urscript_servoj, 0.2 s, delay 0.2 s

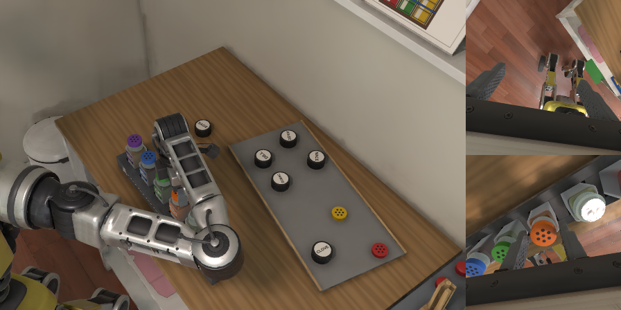R joints 80 96 -66 138 -79 99 -85, 260 -341 942, 0 0 -100, -79 -61 0, 47. L joints -13 139 42 98 141 -99 37, 348 249 1169, 0 0 -100, 0 -100 0, 110. Torso joints 338. Base. Camera -479 -719 1973, 64 21 -74, 31 -95 0
servoj([1.3952, 1.6774, -1.1449, 2.4071, -1.3742, 1.7226, -1.4786]) # right
rq_move(145) # right
servoj([-0.2200, 2.4220, 0.7360, 1.7153, 2.4572, -1.7327, 0.6480]) # left
rq_move(0) # left
set_torso([0.338])
set_base([0.000, 0.000, 0.0000])

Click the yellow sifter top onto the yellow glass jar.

servoj([1.4158, 1.6685, -1.1130, 2.3785, -1.3416, 1.7660, -1.4911]) # right
servoj([-0.2203, 2.4216, 0.7357, 1.7161, 2.4569, -1.7320, 0.6481]) # left
set_base([0.000, 0.000, -0.0001])
